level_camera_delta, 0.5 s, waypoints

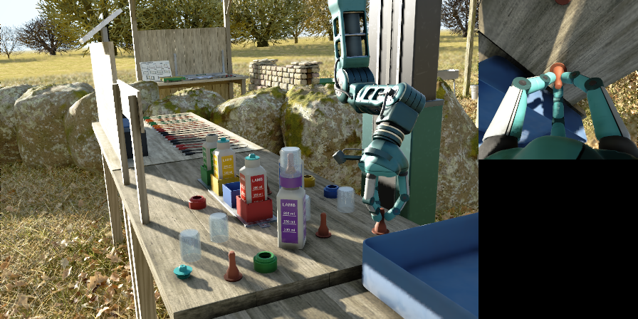R 289 379 911, 0 100 0, 78 0 62, 11, tips 0 -14 153, 12 7 153, -11 7 153. Base. Camera 1250, -1 26 97, 100 5 0

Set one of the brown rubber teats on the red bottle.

R422430560501513500489t500507496i492495495m509495494
